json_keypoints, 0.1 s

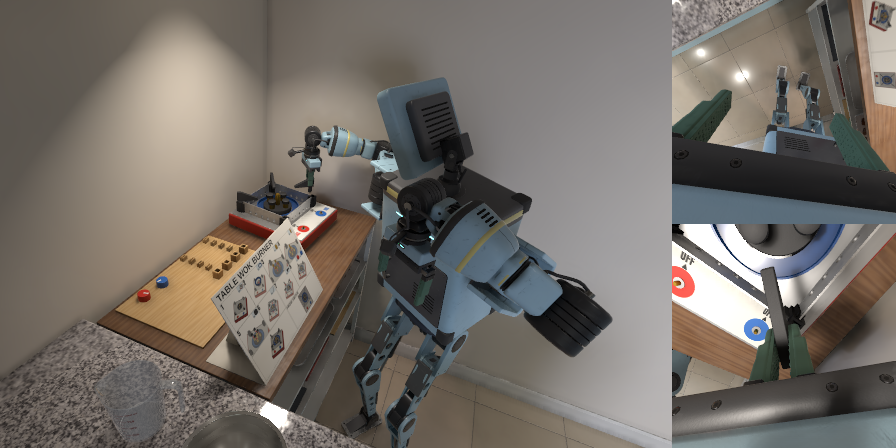R 49 -679 1077, 1 0 -100, -19 -98 0, 12. L 326 166 1287, 0 0 -100, 0 -100 0, 110. Base. Camera 834 578 1825, -51 -67 -54, -83 55 10
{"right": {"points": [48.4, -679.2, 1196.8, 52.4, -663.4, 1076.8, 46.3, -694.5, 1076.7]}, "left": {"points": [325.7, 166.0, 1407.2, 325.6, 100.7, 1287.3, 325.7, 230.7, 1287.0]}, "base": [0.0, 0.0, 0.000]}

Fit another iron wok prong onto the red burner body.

{"right": {"points": [28.4, -685.7, 1185.9, 31.9, -676.0, 1065.9, 26.6, -695.2, 1065.9]}, "left": {"points": [326.2, 166.1, 1406.7, 326.0, 100.8, 1286.9, 326.1, 230.8, 1286.6]}, "base": [0.1, 0.1, 0.000]}
